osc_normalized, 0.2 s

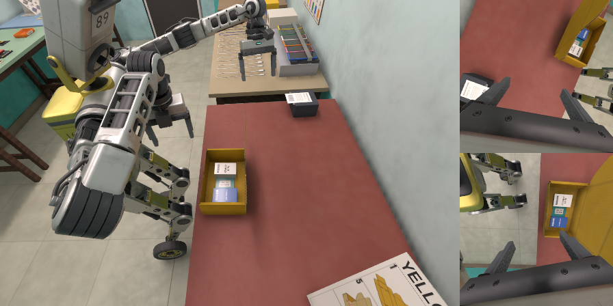R 262 -218 302, 0 0 -100, 100 8 0, 89. L 577 39 293, 0 -34 -94, -100 0 0, 101. Base. Camera 372 -669 731, 6 64 -77, 98 -18 -7

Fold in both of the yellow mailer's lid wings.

[0.000, 0.000, 0.000, 0.000, 0.000, 0.000, -0.63, 0.000, -0.003, 0.000, 0.000, 0.000, 0.000, -0.84, -0.227, 0.014, -0.165]
